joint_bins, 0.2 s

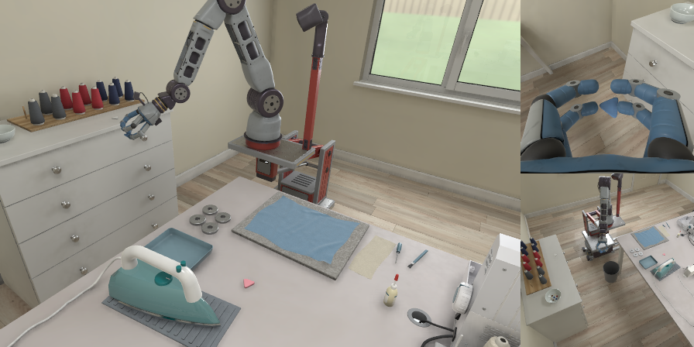R joints 30 19 136 -1 -31 91, 811 -288 958, 73 -41 -54, -49 -87 0, 14, tips 18 -18 129, 18 12 127, -18 21 131, -18 -21 131. Torso joints 347. Base. Camera 1523 756 1437, -75 -47 -47, -55 83 5

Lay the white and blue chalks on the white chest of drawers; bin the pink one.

145 129 127 127 128 129 29 128 128 128 128 128 128 128 128 128 128 128 128 128 128 128 128
